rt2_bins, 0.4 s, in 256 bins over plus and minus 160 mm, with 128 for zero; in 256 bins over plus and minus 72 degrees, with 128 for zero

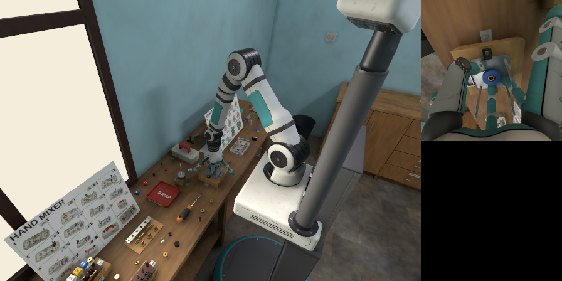R 437 -116 60, 0 0 -100, 47 -88 0, 39, tips 0 -28 147, 111 -36 131, 16 22 147, -16 22 147, -113 -37 129. Base. Camera -12 688 958, 40 -69 -60, -86 -51 2

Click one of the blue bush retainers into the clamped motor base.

0 126 126 128 128 128 128 192 128 128 128 128 128 128 128 128 128 128 128 128 128 128 128 128 128 128
